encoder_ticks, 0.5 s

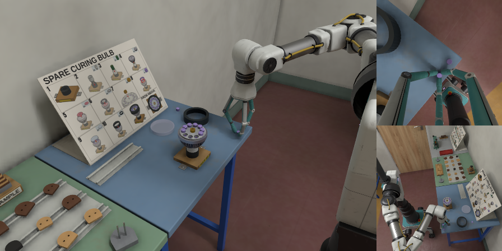R joints 84 75 -91 137 80 -85 -125, 426 -299 13, -1 0 -100, -99 -13 1, 12, tips 0 -11 200, 10 6 200, -12 7 199. Torso joints 284. Base. Camera 100 528 644, 45 -69 -57, -83 -55 0
3006,2898,1017,3609,2957,1083,631,12,0,-11,200,10,6,200,-12,7,199,284,0,0,2048

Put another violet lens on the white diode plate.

3110,2864,1032,3620,3054,1022,649,0,0,-10,199,7,3,198,-8,6,198,282,0,0,2048
